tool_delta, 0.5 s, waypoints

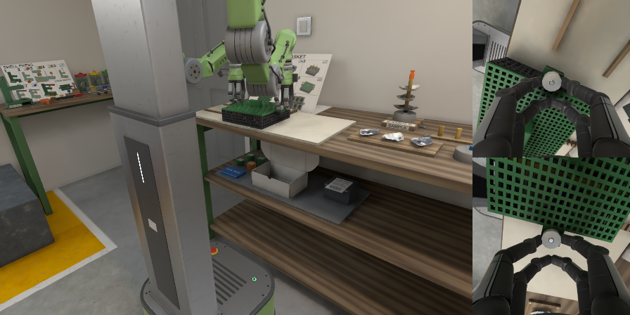R 185 292 1177, 0 100 0, 44 0 90, 23, tips 18 -18 147, 18 20 146, -18 5 143, -18 -5 143. L -9 292 1358, 1 100 0, 33 0 94, 22, tips 19 20 146, 18 -19 147, -18 -5 142, -18 5 142. Base. Camera 1180, -2 40 92, 100 6 0

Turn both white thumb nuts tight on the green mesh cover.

R500500499500500501517t501489500i500511500m500517503r500483503 L500500499500500500517t500511500i500489499m500484502r500517502 B500500500
